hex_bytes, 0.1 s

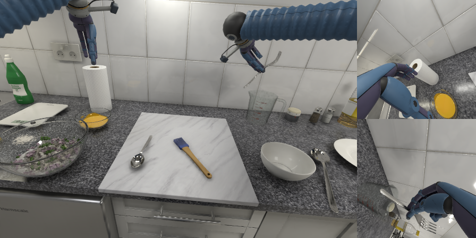R 360 136 735, 75 65 -12, 15 1 99, 3, tips 14 30 144, 24 48 142, 6 49 142, -9 36 57. L -305 117 649, 0 100 0, 41 0 -91, 116, tips 15 27 139, 23 -111 142, 6 -111 142, -10 -112 137. Camera 400, 3 48 88, 100 -6 0

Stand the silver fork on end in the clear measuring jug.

78384C8BF78E77A7B1FFF8008008008008008008008008008008008007FF800800800800800000800800800800800800800800800800800800
